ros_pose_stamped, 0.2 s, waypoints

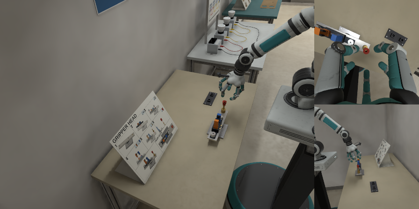R 406 49 216, 25 4 -97, -36 -92 -13, 69, tips 0 -43 146, 40 -13 146, 25 34 147, -25 34 146, -40 -13 146. Base. Camera 115 1068 1004, 49 -59 -64, -82 -57 -9
pose: {position: {x: 0.4055, y: 0.0492, z: 0.2159}, orientation: {x: -0.973, y: 0.192, z: -0.117, w: 0.043}}
gripper: {position: 0.0691}
thumb: {thumb_x: 0.0000, thumb_y: -0.0426, thumb_z: 0.1464}
index: {index_x: 0.0401, index_y: -0.0129, index_z: 0.1463}
middle: {middle_x: 0.0249, middle_y: 0.0344, middle_z: 0.1465}
ring: {ring_x: -0.0251, ring_y: 0.0344, ring_z: 0.1462}
little: {little_x: -0.0401, little_y: -0.0133, little_z: 0.1465}
base: {forward: 0.0000, left: 0.0000, turn_left: 0.000}

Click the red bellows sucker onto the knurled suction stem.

pose: {position: {x: 0.3955, y: 0.0482, z: 0.2425}, orientation: {x: -0.973, y: 0.191, z: -0.119, w: 0.041}}
gripper: {position: 0.0701}
thumb: {thumb_x: 0.0000, thumb_y: -0.0429, thumb_z: 0.1463}
index: {index_x: 0.0406, index_y: -0.0131, index_z: 0.1462}
middle: {middle_x: 0.0252, middle_y: 0.0346, middle_z: 0.1464}
ring: {ring_x: -0.0255, ring_y: 0.0346, ring_z: 0.1461}
little: {little_x: -0.0406, little_y: -0.0136, little_z: 0.1464}
base: {forward: 0.0001, left: 0.0000, turn_left: 0.000}
